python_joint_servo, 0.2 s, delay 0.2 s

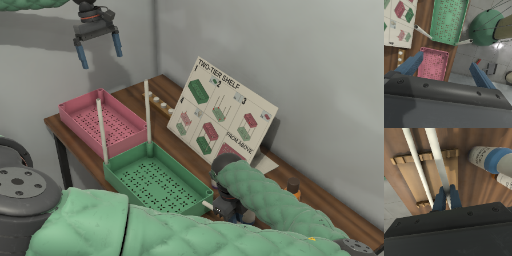R joints 69 36 -101 106 57 -76 -18, 685 -98 818, 13 -9 -99, 99 10 12, 12. L joints 54 81 -54 117 99 -83 -56, 619 457 1127, 0 -30 -95, -100 0 0, 110. Torso joints 810. Base. Camera -27 -769 1879, 51 62 -60, 78 -63 0
right.servo_j([1.200, 0.629, -1.759, 1.851, 0.991, -1.330, -0.310])
right.gripper.move(0.012)
left.servo_j([0.944, 1.408, -0.940, 2.049, 1.735, -1.443, -0.969])
left.gripper.move(0.110)
torso.move(0.810)
base.move(0.000, 0.000, 0.000)

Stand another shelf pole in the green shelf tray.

right.servo_j([1.280, 0.582, -1.823, 1.895, 0.809, -1.419, -0.367])
right.gripper.move(0.000)
left.servo_j([0.945, 1.407, -0.940, 2.050, 1.734, -1.444, -0.968])
base.move(0.000, 0.000, -0.001)
